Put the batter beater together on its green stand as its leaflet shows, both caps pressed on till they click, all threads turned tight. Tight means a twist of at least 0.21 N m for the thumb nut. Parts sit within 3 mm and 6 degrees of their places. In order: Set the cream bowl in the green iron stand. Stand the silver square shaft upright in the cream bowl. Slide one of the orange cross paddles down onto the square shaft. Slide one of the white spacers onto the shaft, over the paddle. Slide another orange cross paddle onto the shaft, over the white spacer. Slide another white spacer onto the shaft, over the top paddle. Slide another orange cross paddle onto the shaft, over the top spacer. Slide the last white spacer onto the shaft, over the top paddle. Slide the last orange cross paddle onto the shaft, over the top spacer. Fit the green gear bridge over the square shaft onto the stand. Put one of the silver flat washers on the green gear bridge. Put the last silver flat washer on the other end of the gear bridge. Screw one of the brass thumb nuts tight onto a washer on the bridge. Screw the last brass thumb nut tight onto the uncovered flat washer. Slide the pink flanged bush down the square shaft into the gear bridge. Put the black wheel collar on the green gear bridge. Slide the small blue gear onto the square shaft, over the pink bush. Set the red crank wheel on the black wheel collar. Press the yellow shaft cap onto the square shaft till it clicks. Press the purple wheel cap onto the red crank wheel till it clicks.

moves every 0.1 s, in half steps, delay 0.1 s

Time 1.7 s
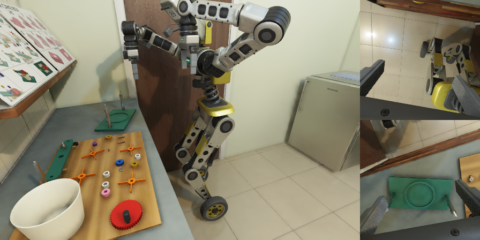C526 R440550478500600500527500404110e442502550 L506536435500600500473500596110e567498401

hold
B500500502
B500500507
B500500514
B500500522
B500500529
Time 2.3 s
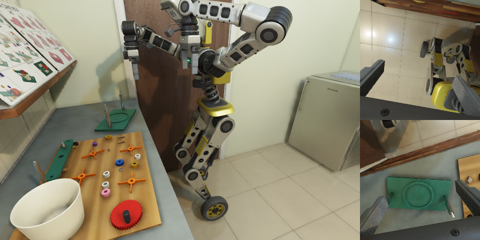C526 R441550476500600500529500404110e441502547 L508536434500600500470500595110e572498403

L502500499 B500500536
B500500542
R501500497 B500500548
B500500554
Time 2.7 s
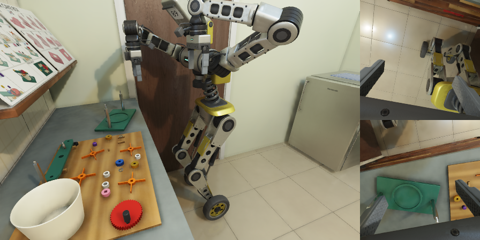C526 R446550466500600500540500408110e438502535 L518536432500600500460500591110e585499408

B500500560
B500500565
B500500570
B500500574
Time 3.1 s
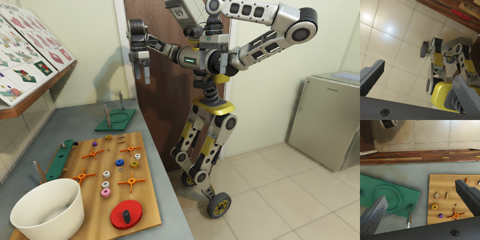C526 R457550450500600500556500417110e436502516 L533536430500600500443500582110e605499420

B500500577
B500500579
B500500582
B500500584
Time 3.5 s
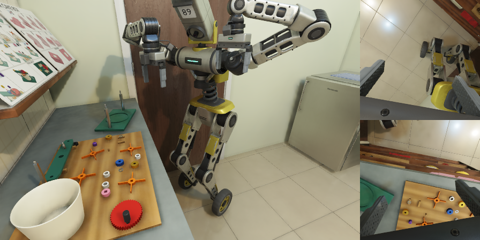C526 R474550434500600500574500432110e439502493 L553536432500600500426499567110e625499439

R502500499 L503500501 B500500585
B500500585
L500500500 B500500585
B500500584
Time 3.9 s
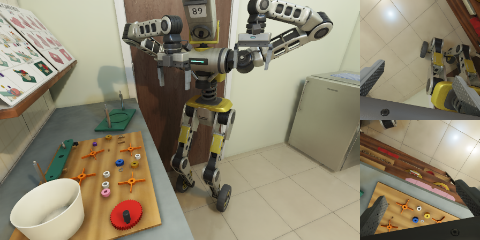C526 R497550422500600500588500453110e448502470 L574536440500600500411499546110e642499465

B500500583
B500500581
B500500578
B500500574
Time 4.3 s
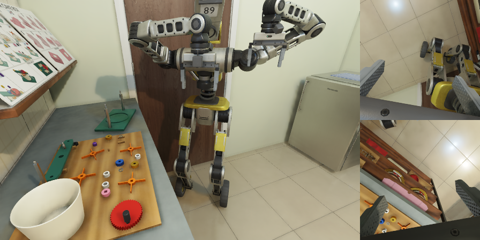C526 R521550415500600500597500476110e461502450 L591536452500600500403499523110e651499492

R498500501 B500500571
B500500567
B500500562
B500500556
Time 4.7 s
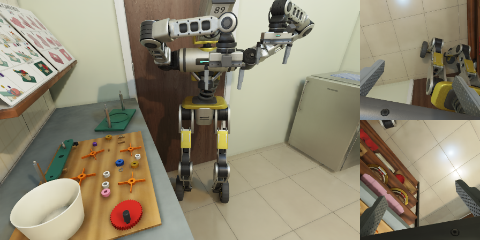C526 R542550415500600500600500497110e476502437 L603536465499600500400499503110e653499516

B500500550
B500500544
B500500538
L499500498 B500500531
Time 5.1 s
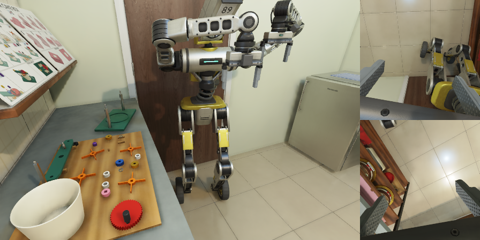C526 R557550417500600500599500511110e487502430 L610536476499600500401499488110e652499532

B500500524
R497500499 B500500517
B500500510
B501500503
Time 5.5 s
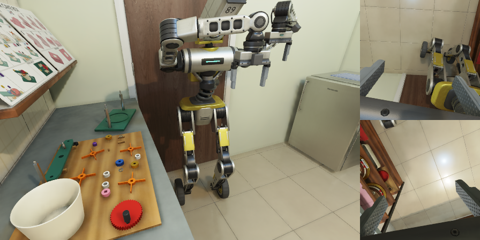C526 R563550419500600500598500518110e492502427 L612536480499600500402500481110e651499539

B507500500
L499500498 B517500499
B528500500
B538500500
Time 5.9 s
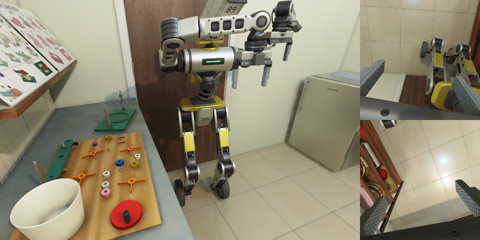C526 R564549415500600500598500518110e493502421 L613536476500600500402500481110e652498532

B546500500
B553500499
B559500499
B564500499
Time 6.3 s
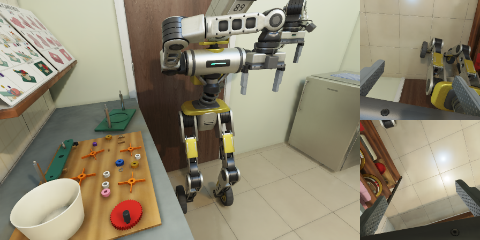C526 R568550391500600500598500518110e496502399 L617536452500600500402500482110e656498510

B567500500
B569500500
B569500500
B567500499
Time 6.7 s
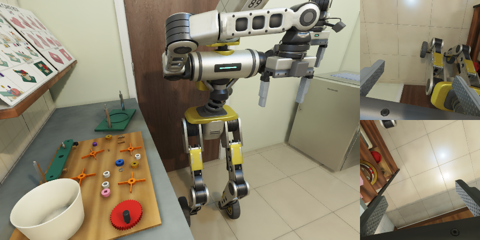C526 R572550366500600500598500518110e502502370 L622536427500600500402500482110e661498481

B564500499
B560500499
B554500500
B547500500
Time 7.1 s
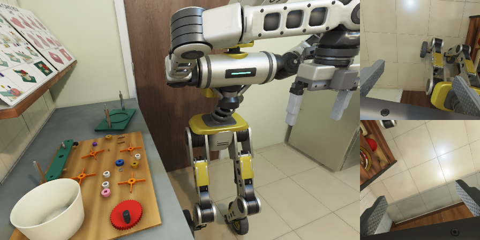C526 R577550339500600500598500518110e506502345 L626536400500600500402500482110e666498455

B539500500
B529500500
B519500500
B509500499
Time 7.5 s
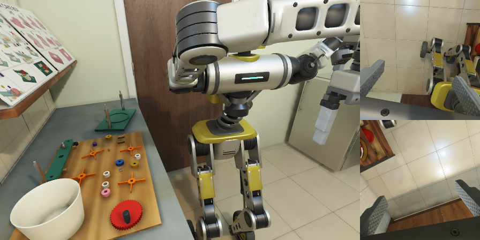C526 R580550323500600500598500518110e508502331 L629536384499600500402500482110e668498442

R499498503 B502500496
B500500490
B500500480
B500500470
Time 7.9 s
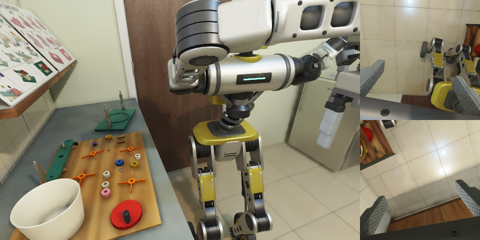C526 R578549322500600500599500516110e506502332 L629536382500600500401500484110e669498438

B500500460
R498500501 B500500452
L499500498 B501500444
R497500499 B501500437
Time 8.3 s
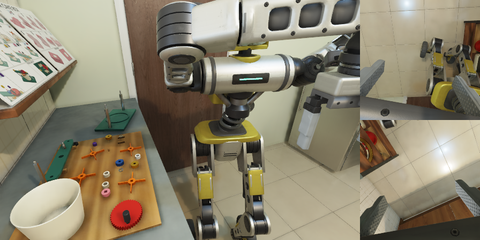C526 R565550319500600500600500503110e494502339 L623536373500600500400500496110e671498422

B500500431
L498500501 B500500427
B500500423
B500500420
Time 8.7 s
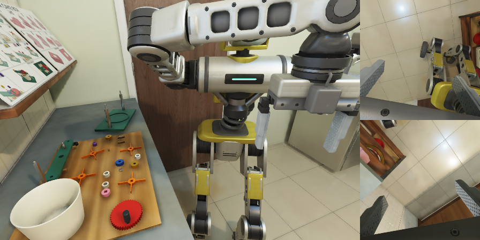C526 R544549319500600500598500482110e478502354 L612536359500600500401500517110e668498396

B500500418
B500500418
B500500419
B500500421
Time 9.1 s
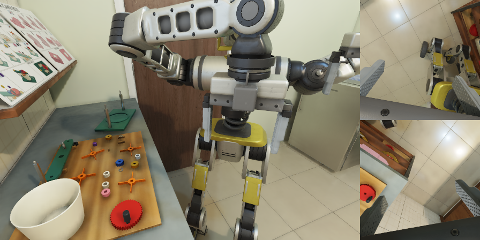C526 R520550323500600500591500459110e464502373 L595536346500600500409500541110e659498368

B500500425
B500500430
B500500435
B500500441
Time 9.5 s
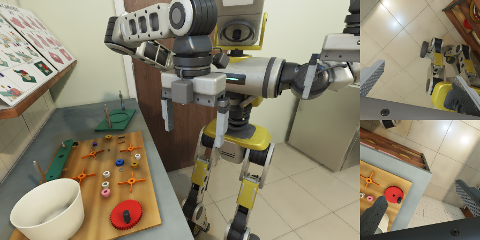C526 R498550334500600500579500438110e457502393 L576536337500600501421500561110e646498347

B500500448
B500500457
R502500499 B500500466
L502500499 B500500475
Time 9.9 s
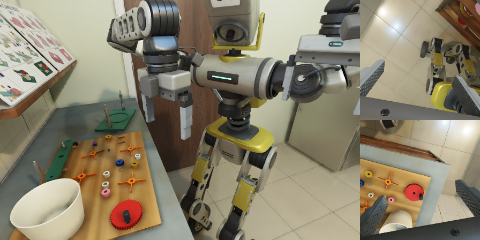C526 R488550341500600500570500429110e454502406 L566536335500600501429500571110e635498335

B500500485
R502500499 L502500499
hold
hold
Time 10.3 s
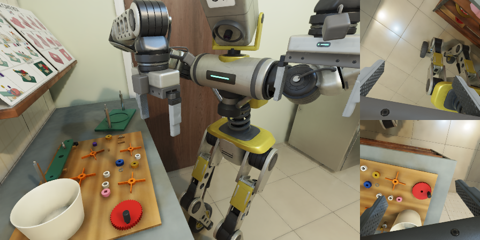C526 R485550344500600500568500426110e454502408 L563536334500600500432500573110e633498332

hold
R496502500500500500460
R475512498500506500460
R450524496499514498460
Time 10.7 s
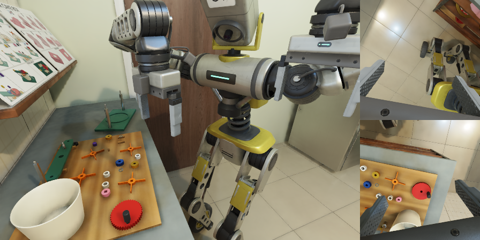C526 R484550343500600500567500426080e453502409 L563536334500600500432500573110e633498332

R430532496497524497464
R420536496497534497500
R414536494495540498500
R414536494495540498500
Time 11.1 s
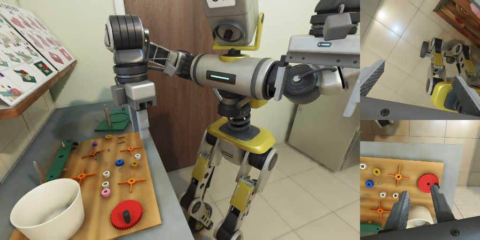C526 R469557342502600498551497414034e447507413 L563536334500600500432500573110e633498332

R414534494495540498500
R414534494495540498500
R414534494496538500500
R414536494496538500500
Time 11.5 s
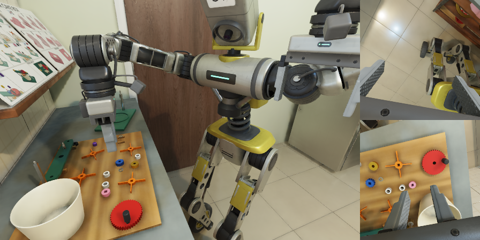C526 R451564341502600493523493403034e443513417 L563536334500600500432500573110e633498332

R414536494494540501500
R414536494494540501500
R419540495494538501500e495520498
R429544492494534501500
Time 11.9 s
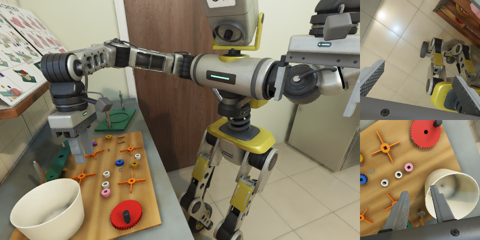C526 R432572340500599489494489401034e441518418 L563536334500600500432500573110e633498332

R450548492496524502500
R473546493498514501500
R489528496
hold
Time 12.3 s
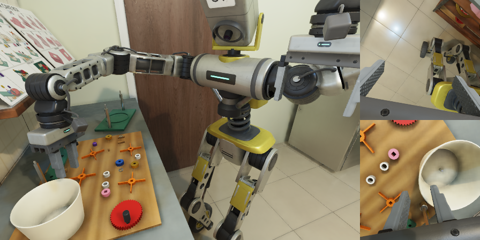C526 R423582339498599487479487403034e440523416 L563536334500600500432500573110e633498332

R500500500
hold
R499502498501502502500
R498516496
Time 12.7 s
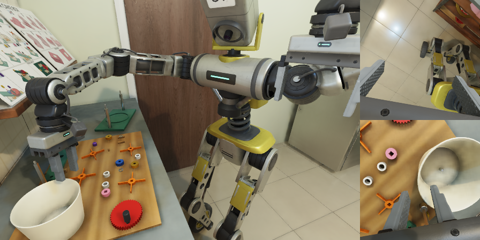C526 R423582339497599487478487403034e441523416 L563536334500600500432500573110e633498332

R500530496
R500536496
R500532496
R500530496
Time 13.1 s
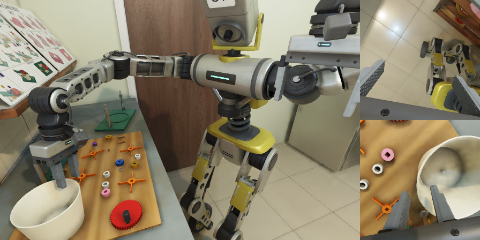C526 R422589338497599487478487403034e441526414 L563536334500600500432500573110e633498332

R498526496
R499516498
hold
hold
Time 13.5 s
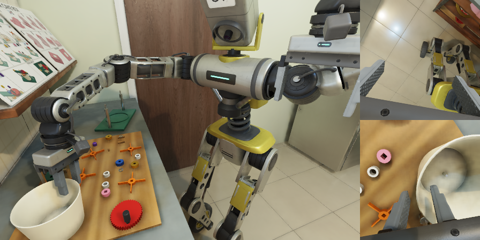C526 R422593337497599487478487403034e441528414 L563536334500600500432500573110e633498332

R500498500500500500466
hold
hold
hold
R500500500
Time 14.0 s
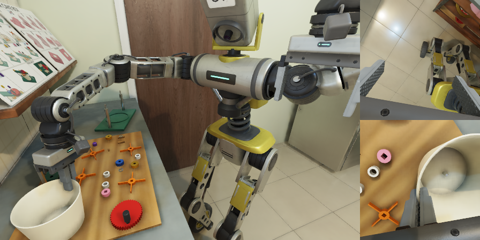C526 R422592337497599487478487403003e441528414 L563536334500600500432500573110e633498332

hold
hold
R503482507500502500500
R504464520500504500500
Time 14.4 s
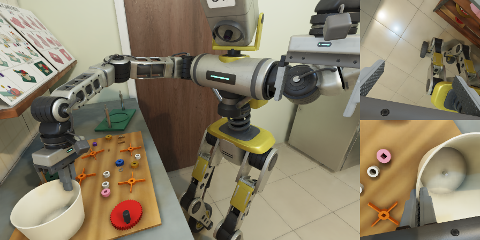C526 R423590338497599488477487404003e441527414 L563536334500600501432500573110e633498332

R509454544498514501500
R517458571498524501500
R519464592500530500500
R520468603499534498500e478460602
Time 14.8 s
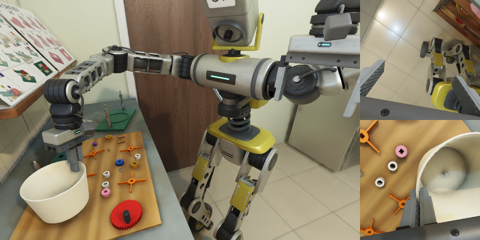C526 R426582354494599488460486409003e435520430 L563536334500600501432500573110e633498332

R518470608499536498500
R518470608501536497500
R516470609502536499500
R513470608500534500500
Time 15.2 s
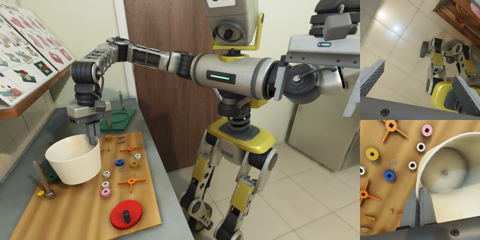C526 R429576374492599490440487421003e433514452 L563536334500600501432499573110e633498332

R511468609500534500500
R509468610502536499500
R509466610502536499500
R509466610500536500500
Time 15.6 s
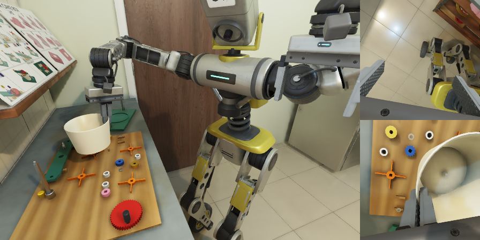C526 R432570397489599492422487439003e436515474 L563536334500600501432499573110e633498332

R507464609500536500500
R507464609502536499500
R507464609502536499500
R505464609500536500500
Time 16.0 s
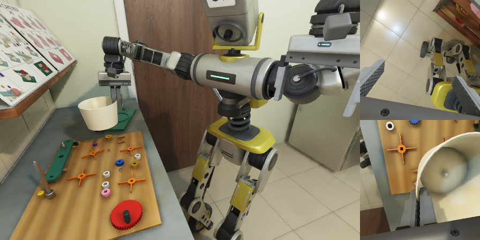C526 R433562421488599495409487461003e444523494 L563536334500600501432499573110e633498332

R503464610500536500500
R503468604502534499500
R500480574502524499500
R499490542502512499500
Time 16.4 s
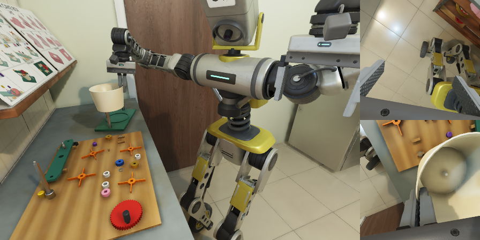C526 R434556441487599497402487483003e453535505 L563536334500600501432500573110e633498332

R497496528500508500500e515508515 Le500500500
R498496525500508500500e519498518 Le500500500
R499496527501508502500e519494518
R498494525501508502500e518496516 Le501500497
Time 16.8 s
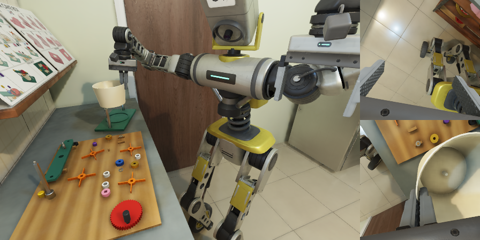C526 R434555447487599499401487490003e457535509 L563536334500600500432500573110e633498332

R498494525501508502500e520498515 Le497502499
R498496525500508500500e517500514
R499496527500508500500e521500517
R492508550500516500500e547496532 Le501500497
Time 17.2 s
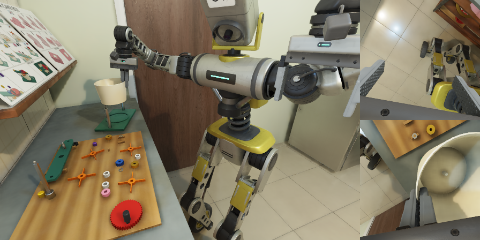C526 R433555452487599500401487495003e461535512 L563536334500600500432500573110e633498332

R481526574500526500500e576488547 Le497502499
R470548579501532502500e583476544
R461568565501534502500e567476532
R457586546501534502500e538486516
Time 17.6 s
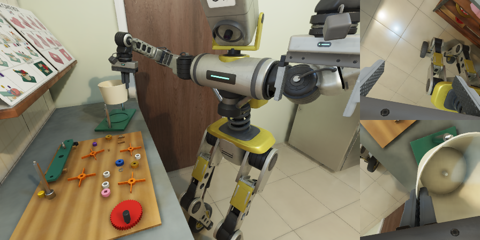C526 R428564467488599503402487517003e476531520 L563536334500600500432500573110e633499332

R459594531501534502500
R471584517501526502500
R481566506498516501500
R491538500
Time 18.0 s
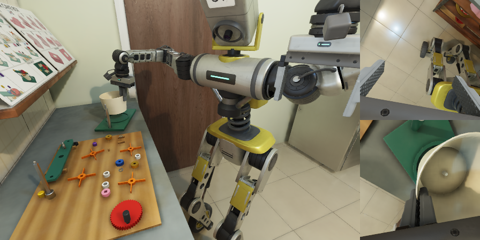C526 R421582472488599505407487535003e478529521 L563536334500600500432500573110e633499332

hold
hold
hold
hold
R503514501
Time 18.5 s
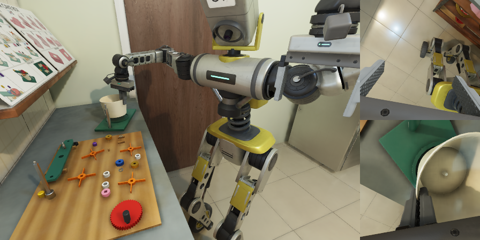C526 R421584472488599505407487535003e478529521 L563536334500600500432500573110e633499332

R504526500
R503526501
R501518502
R501514502
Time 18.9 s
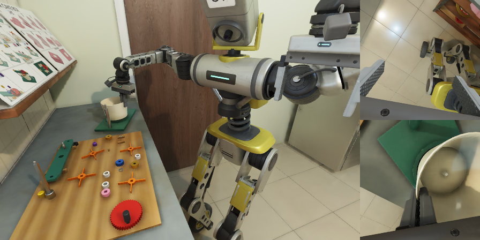C526 R421588472488599505407487535003e478529521 L563536334500600500432500573110e633499332

R500512500
R500508500
hold
hold
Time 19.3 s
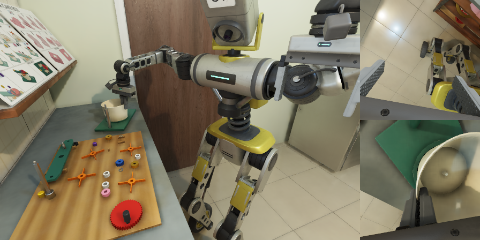C526 R421590472488599505407487535003e478529521 L563536334500600500432500573110e633499332

R502500499502500499519
hold
hold
hold
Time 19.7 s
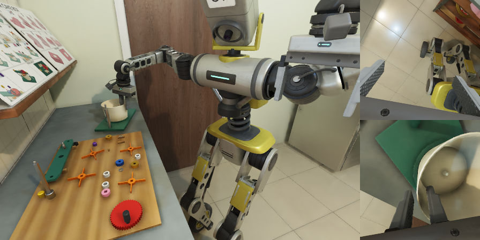C526 R421590472488599505407487535022e478529521 L563536334500600500432500573110e633499332

hold
hold
R500478500
R500456496e501508502
R501450482498504501500
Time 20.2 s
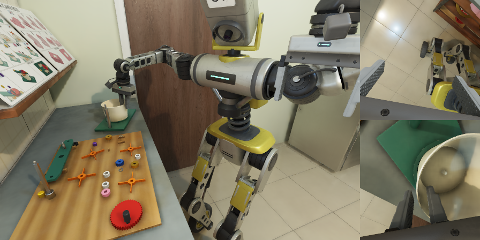C526 R421586472488599505407487535022e478529521 L563536334500600500432500573110e633499332

R500460461496508500500
R500474432492512501500
R501486408489518500500
R496498392487522501500
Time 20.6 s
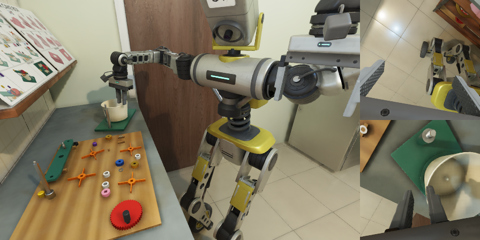C526 R421580458487599501411488544022e469531517 L563536334500600500432500573110e633499332

R493506387488522503500
R492512388487522506500
R492512388487522506508
R491514386486522504500
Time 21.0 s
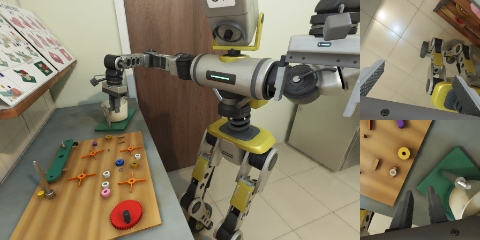C526 R420582434484599495420490559029e453534505 L563536334500600500432500573110e633499332

R489514387487524506500
R490514389487524506500
R490514389488522508500e446514413
R490516389488522508500e453512409
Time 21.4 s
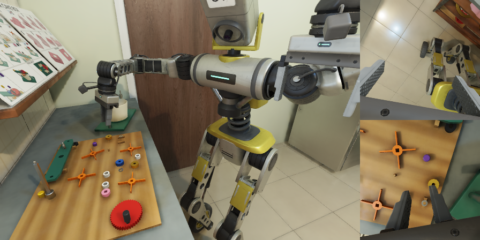C526 R418585410479597489431493572030e439538487 L563536334500600500432500573110e633499332

R489514387488522508500e459516404
R490514389488522508500e467514401
R488514389489522509500e475516400
R488514389490522511500e483518398
